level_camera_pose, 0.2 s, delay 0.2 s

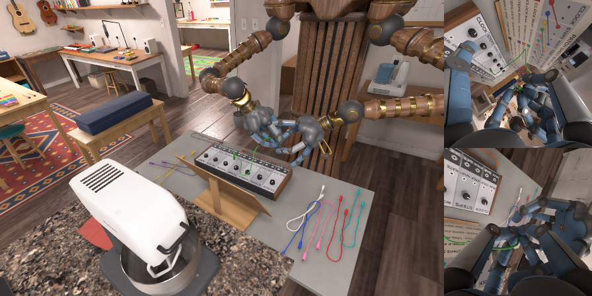R 171 555 772, 56 82 -11, 43 -40 -81, 4, tips 0 -11 177, 12 0 179, 0 13 179, -11 0 178. L 189 577 769, -81 57 15, -19 0 -98, 34, tips 0 26 178, 115 0 177, 0 -27 177, -115 0 177. Base. Camera 879, -5 59 80, 100 9 0
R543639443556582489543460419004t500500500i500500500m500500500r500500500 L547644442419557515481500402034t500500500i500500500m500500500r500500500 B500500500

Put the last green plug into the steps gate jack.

R530639445556582489543460419000t500535470i450500450m500449450r550500450 L563642439420558515482501402044t500506485i531500481m500495486r469500481
